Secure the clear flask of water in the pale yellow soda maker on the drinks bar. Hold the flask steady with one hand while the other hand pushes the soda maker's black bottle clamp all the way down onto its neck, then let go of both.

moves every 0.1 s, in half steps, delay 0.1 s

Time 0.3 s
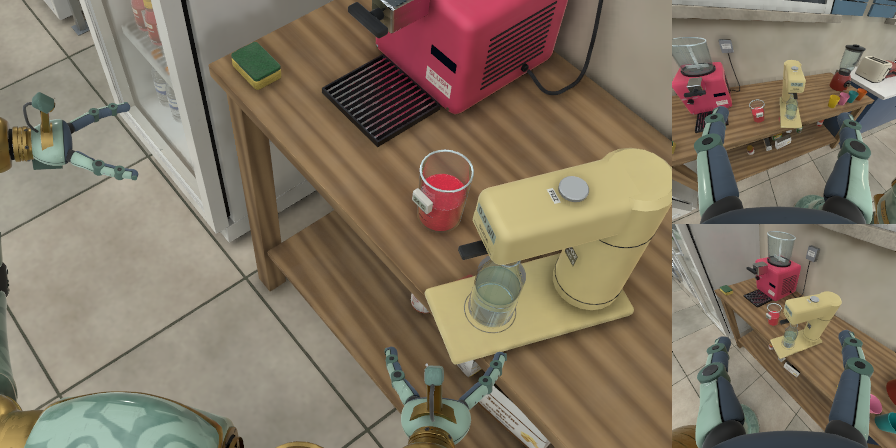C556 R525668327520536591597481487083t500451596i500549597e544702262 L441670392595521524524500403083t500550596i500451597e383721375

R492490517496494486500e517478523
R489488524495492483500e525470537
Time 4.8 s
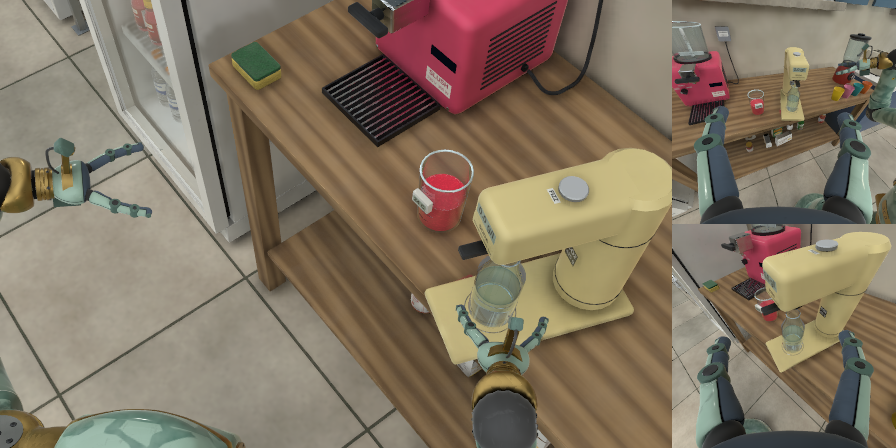C556 R549716362514539591599500484083t500450596i500549597e547757302 L441689392595521524524500403083t500550596i500451597e372734372

Le494502501
hold
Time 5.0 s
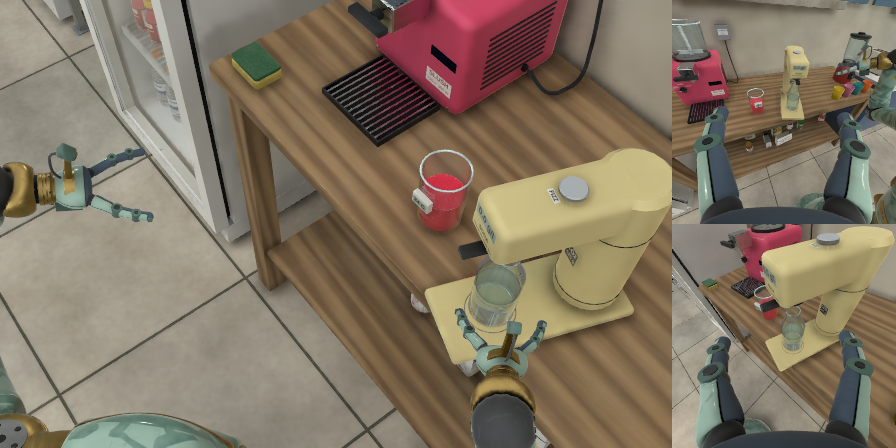C556 R549717362514539591599500484083t500450596i500549597e548759302 L441690392595521524524500403083t500550596i500451597e371736372

hold
hold
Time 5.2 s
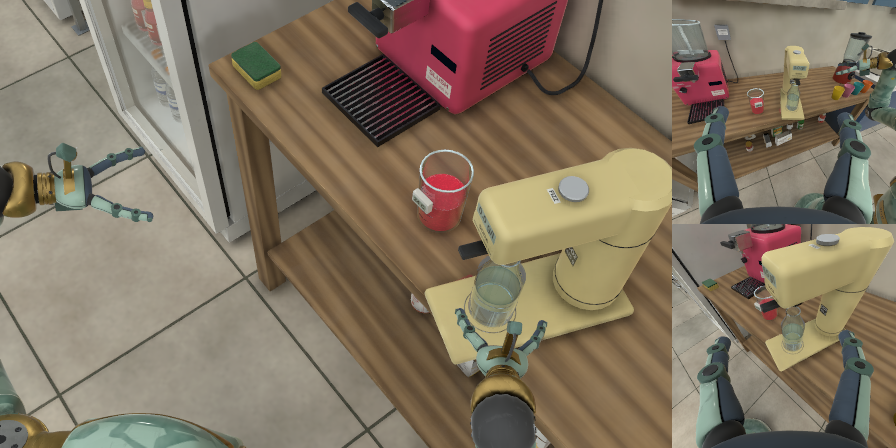C556 R549717361514539591599500484083t500450596i500549597e549759302 L441690392595521524524500403083t500550596i500451597e371736372

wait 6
R499502498 L503500497t500499500i500501500
R500514500502500499500 L524510496t500490500i500512500
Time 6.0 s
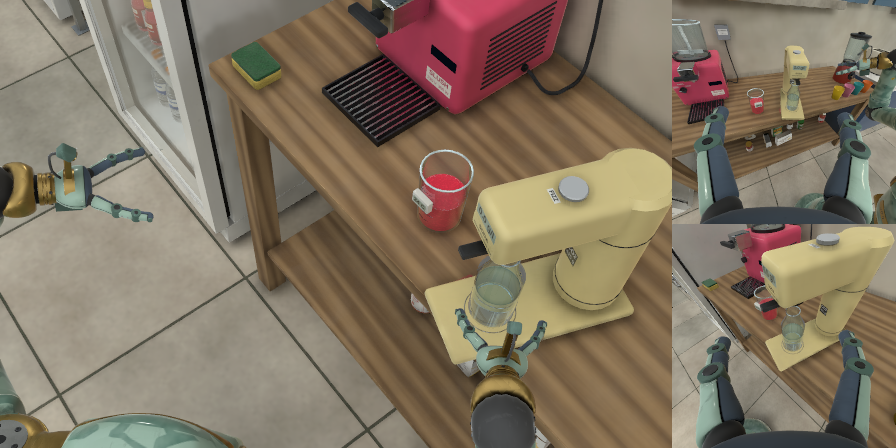C556 R549717362514539591599500484083t500450596i500549597e548759302 L441690392595521524524500403083t500550596i500451597e371736372

R503530503 L550520496501498502500t500488500i500512500
R508546508504500500500 L575530496499498503500t500489500i500511500
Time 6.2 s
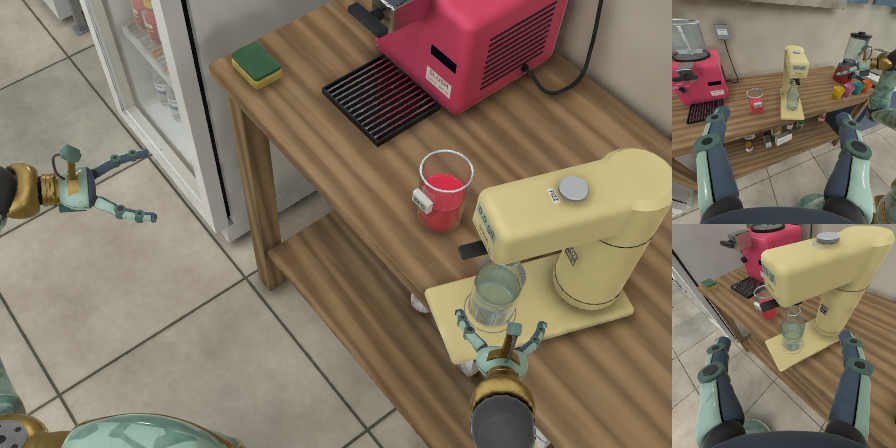C556 R549718362515539591599500484083t500450596i500549597e547761302 L443691392595521524524500403081t500547597i500454597e372736372

R508556509506500499500 L592536496499498503500t500492500i500510500
R507562512506500498500 L600538494499498503500t500494500i500511500
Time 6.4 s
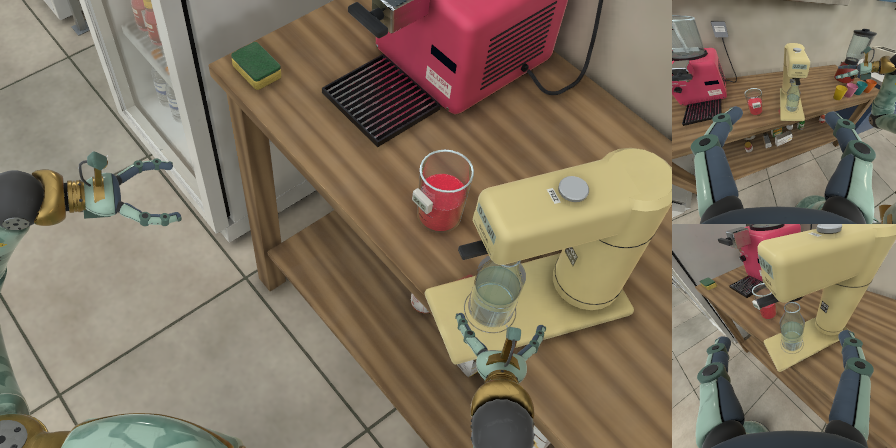C556 R550723363514538592599500484083t500450596i500549597e543766301 L451694392594522524525500403064t500538597i500463597e376737374

R507564512506500498500 L602540493499498503500t500495500i500511500
R509564511506500499500 L602540495499498503500t500495500i500510500
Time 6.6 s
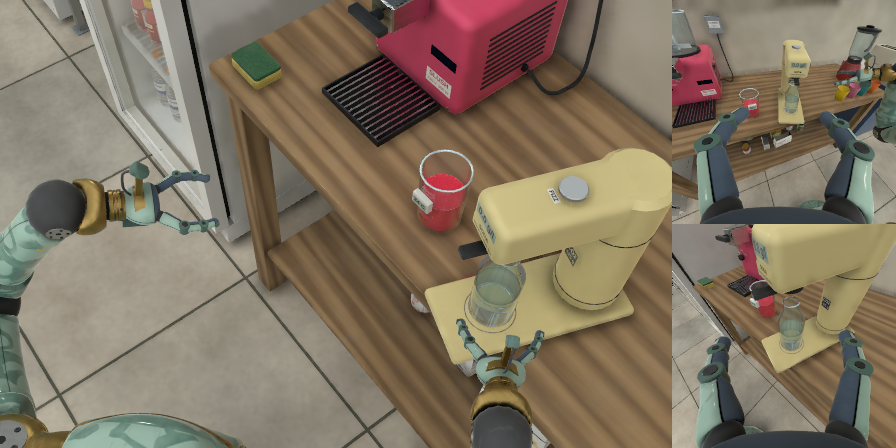C556 R551730364515536592599500484083t500450596i500549597e537772300 L462699392594523525526500403054t500534597i500469597e382737377

R510562513506500499500 L601540498500496504500t500494500i500505500
R509562516 L601542498t500493500i500504500
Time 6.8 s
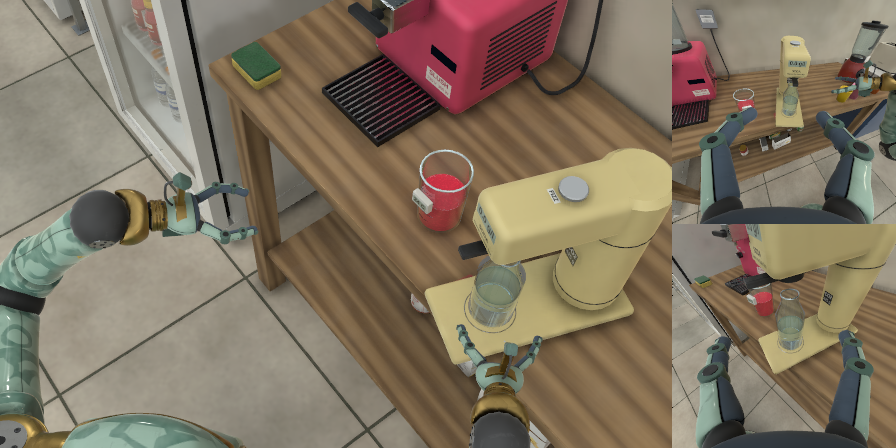C556 R552737366515533593599500484083t500450596i500549597e531777298 L473703391594524525526500404045t500531597i500475597e390738380

R507562517506500498500 L601542498499498503500t500492500e587516506
R507562517506500499500 L601542498499498503500t500494499i500515496
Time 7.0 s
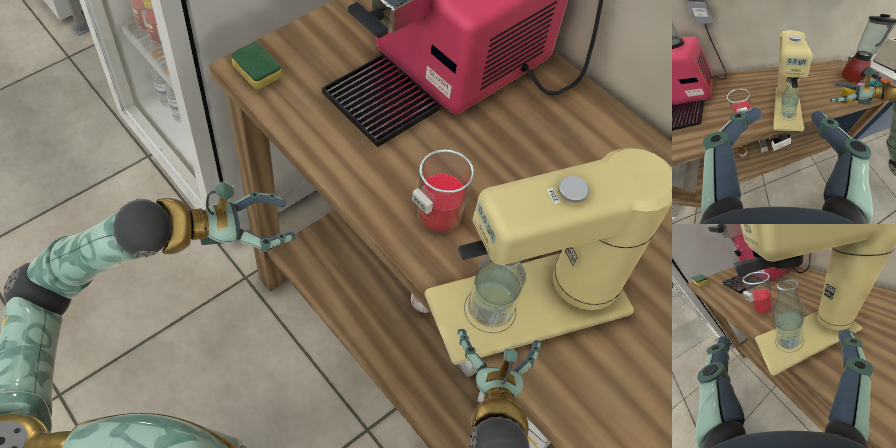C556 R553744368515532594599500484083t500450596i500549597e525781297 L485708391593526527528500404039t500527597i500477597e399739382

R508560518506500499500 L600542499499498503500t500497500i500501500
R507560521506502499500 L598542501500496504500t500499500i500498500
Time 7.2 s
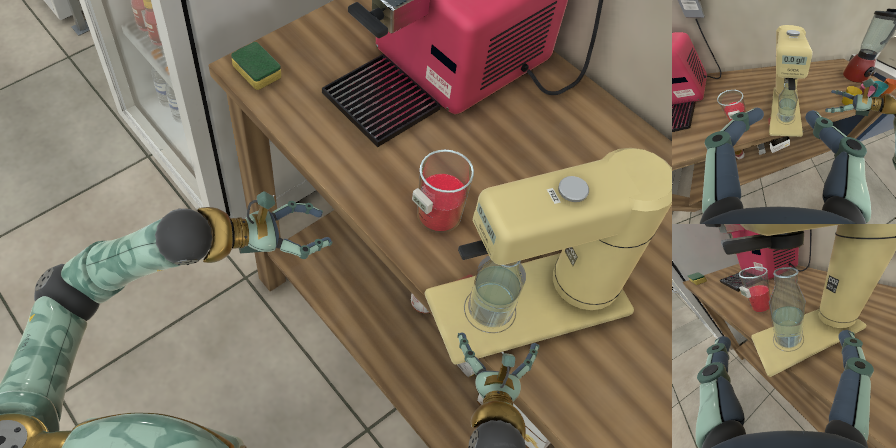C556 R554749369515530594599500485083t500450596i500549597e519783296 L493711391593527527528500404034t500523597i500479597e408741382

R506558524e463516509 L597542504500496504500
R506550524504500498500e471512514 L587538504499498503500
